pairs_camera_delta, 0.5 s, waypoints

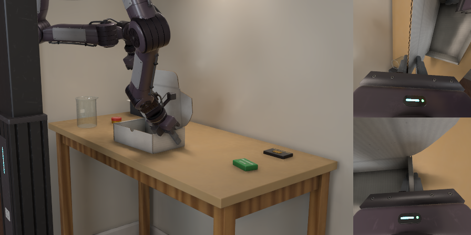R -3 82 1624, 47 65 59, 68 16 -72, 9. L -105 -151 1730, 37 78 51, -64 61 -47, 21. Base. Camera 450, 0 -98 -21

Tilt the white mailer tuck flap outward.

R: position x=+1 y=+3 z=+0 rotation rx=+0.4 ry=-0.1 rz=-0.5 grip=-3 | L: position x=+1 y=+1 z=-1 rotation rx=+0.6 ry=-0.3 rz=-0.4 grip=-21 | base forward=+0 left=+0 turn_left=+0.0
